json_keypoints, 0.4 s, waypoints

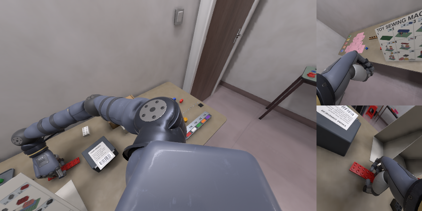R 536 -162 9, 0 0 -100, -72 70 0, 16, tips 17 25 107, 17 67 108, 6 44 65, -9 41 59, -22 41 53. L 398 359 321, 0 0 -100, -100 0 0, 0, tips 15 -41 124, 23 -50 125, 6 -49 125, -10 -41 60, -22 -40 55. Base. Head -83 46. Camera 60 -80 602, 8 -69 -72, -99 -12 0
{"right": {"points": [535.5, -161.3, 128.7, 548.4, -173.9, 8.7, 522.9, -149.2, 8.6], "thumb": [17.0, 24.9, 107.0], "index": [17.2, 66.9, 107.9], "middle": [6.2, 43.9, 65.2], "ring": [-9.5, 41.0, 58.8], "little": [-21.7, 41.3, 52.7]}, "left": {"points": [397.7, 359.2, 440.8, 387.8, 359.1, 320.7, 407.8, 359.1, 320.8], "thumb": [15.0, -41.2, 123.5], "index": [23.4, -50.0, 125.2], "middle": [5.9, -49.5, 124.6], "ring": [-9.8, -41.1, 60.2], "little": [-21.6, -40.3, 54.8]}, "base": [0.0, 0.0, 0.000], "head": [-1.451, 0.800]}

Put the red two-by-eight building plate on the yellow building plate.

{"right": {"points": [526.9, -163.6, 211.9, 535.1, -170.5, 91.9, 519.3, -157.2, 91.9], "thumb": [18.0, 34.9, 103.0], "index": [19.3, 56.5, 103.5], "middle": [6.2, 44.6, 63.4], "ring": [-9.7, 42.1, 56.5], "little": [-21.6, 41.6, 51.6]}, "left": {"points": [397.1, 359.0, 441.1, 387.3, 359.0, 321.1, 407.3, 359.0, 321.1], "thumb": [15.1, -43.5, 122.7], "index": [23.4, -48.7, 125.0], "middle": [6.1, -48.5, 124.0], "ring": [-9.9, -41.1, 59.5], "little": [-20.7, -40.2, 54.2]}, "base": [-0.1, 0.0, 0.000]}
